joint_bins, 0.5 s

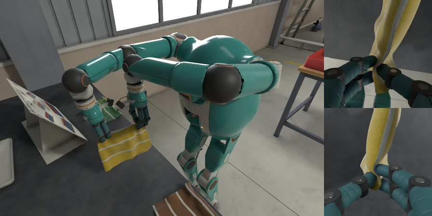R joints 104 19 -68 38 95 -101 -56, 568 -11 1034, -11 3 -99, -13 99 5, 0, tips 0 -10 145, 12 4 147, -12 4 146. L joints 112 38 -83 98 -77 85 -1, 427 6 1034, 7 4 -100, 13 -99 -3, 0, tips 0 6 145, 12 -9 148, -12 -9 145. Torso joints 480. Base. Camera 667 527 1513, -45 -67 -59, -81 58 -4

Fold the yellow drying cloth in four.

126 134 131 128 127 129 180 0 128 128 128 128 128 128 128 128 128 121 143 131 125 125 126 54 0 128 128 128 128 128 128 128 128 128 129 128 128 128
